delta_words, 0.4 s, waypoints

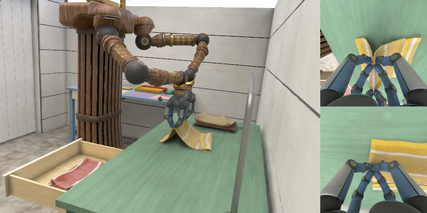R 115 430 1429, -6 99 -16, 90 12 42, 10, tips 0 -17 176, 15 -1 176, -1 13 175, -11 0 173. L 190 429 1638, -6 98 -16, 90 12 41, 13, tips 0 17 176, 16 -1 175, 0 -16 175, -15 1 174. Base. Camera 1343, 2 22 98, 100 -7 0

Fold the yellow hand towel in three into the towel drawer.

R right 3 up 40 near 1 tipaway 0 close 10t500505498i492501496m501494496r504499497 L right 3 up 41 near 1 ccw 1 close 13t500498498i493501497m500507496r505499497 B500500500
